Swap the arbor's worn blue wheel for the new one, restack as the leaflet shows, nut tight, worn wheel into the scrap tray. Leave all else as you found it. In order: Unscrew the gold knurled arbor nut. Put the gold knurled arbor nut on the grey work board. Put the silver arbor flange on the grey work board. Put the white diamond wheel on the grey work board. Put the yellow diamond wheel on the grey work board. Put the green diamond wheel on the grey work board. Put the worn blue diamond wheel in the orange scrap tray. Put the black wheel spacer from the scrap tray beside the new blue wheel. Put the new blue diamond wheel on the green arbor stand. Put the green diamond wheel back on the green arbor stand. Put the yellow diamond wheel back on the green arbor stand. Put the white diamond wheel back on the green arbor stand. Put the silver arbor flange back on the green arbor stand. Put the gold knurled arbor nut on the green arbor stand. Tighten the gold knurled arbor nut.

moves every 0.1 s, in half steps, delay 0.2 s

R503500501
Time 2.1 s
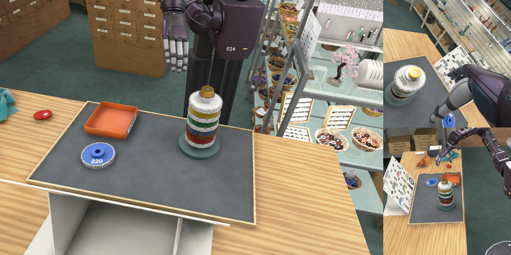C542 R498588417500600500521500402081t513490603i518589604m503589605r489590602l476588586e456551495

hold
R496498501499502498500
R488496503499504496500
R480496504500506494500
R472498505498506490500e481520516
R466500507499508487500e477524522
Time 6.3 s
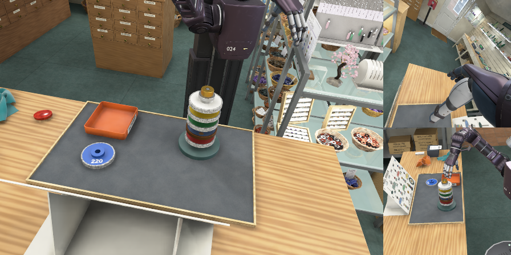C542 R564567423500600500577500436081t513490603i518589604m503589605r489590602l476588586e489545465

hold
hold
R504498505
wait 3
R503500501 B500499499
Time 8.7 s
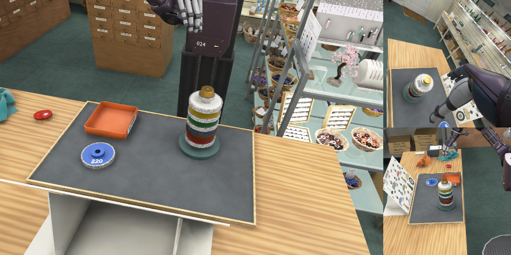C542 R503567429500600500550500413081t513490603i518589604m503589605r489590602l476588586e446544495

hold
hold
Rr500498500
Ri501500500m501500500r500479500l501492504
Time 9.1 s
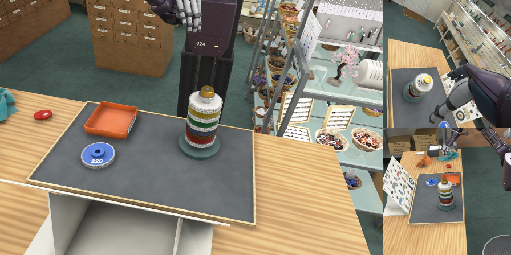C542 R502567429501600500550500413081t513490603i518589604m503589605r489590602l476588586e446544495

Ri502500500r501454487l503466504
Rm502500500r502450465l506448486
Rr502467455l505456465
Rr501490469l503479463
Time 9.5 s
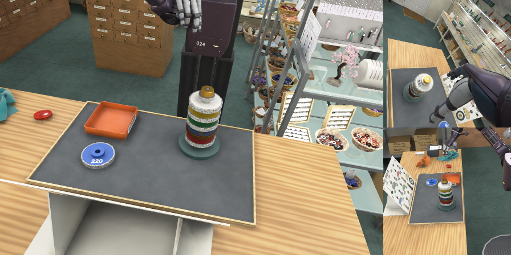C542 R502567429501600500550500413081t513490603i519589604m504589605r490555597l478565592e446544495

Rr501499486l500497479
Rl500500493
R504500499t500506501i500492501m500493500r500499497l500500496
R513500488500498500500t500512501i500485501m500488500
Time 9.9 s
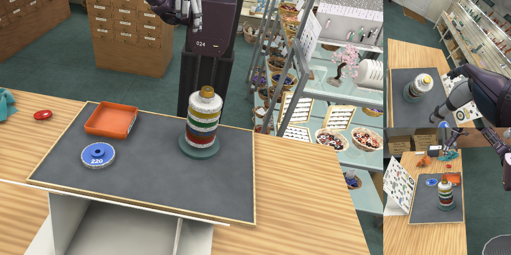C542 R502567429501600500550500413081t513489603i520589604m505589605r492534557l482533554e446544495

R528500472500494500500t500513501i500486501m500488500r500500499
R548500449500490500500t500512500i500489500m500488500
R560508432499488501500t500506500i500496500m500490500
R563528430499488501500t500506500i500497500m500495500
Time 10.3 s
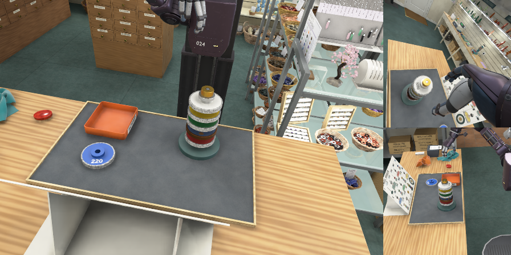C542 R506567425501600500552500415062t513502605i520574606m505578605r492534555l482532550e449545492

R556548439500488500500i501500500m500499500
R538574458t500515499i500493500m500495499r500500499l501501499e522528464
R521592478t500501500i500500499m500499500r499500500l501500500
R509600495497500500500t501516498i499492499m500491499r500500499l500500499
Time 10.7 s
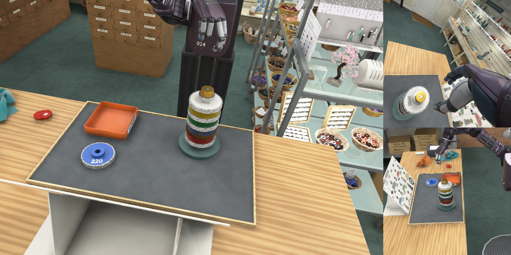C542 R518574411500600501559501420050t513509605i520571606m505571605r492534555l482532550e461548479

R504594502t500495500i500502500m500501500r500500501l500500501
R503574503
R503548503e490512498
R503522503i500501500e496502501
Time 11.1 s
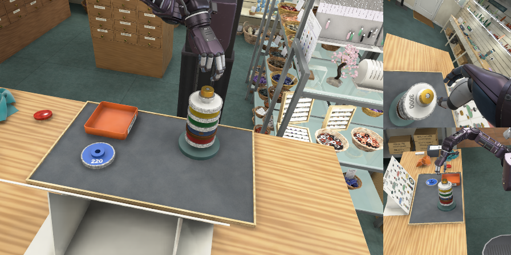C542 R519594410500600500559500420037t513517604i520567605m505566605r492534555l482533550e458555476

R503506503l500500499
hold
hold
hold
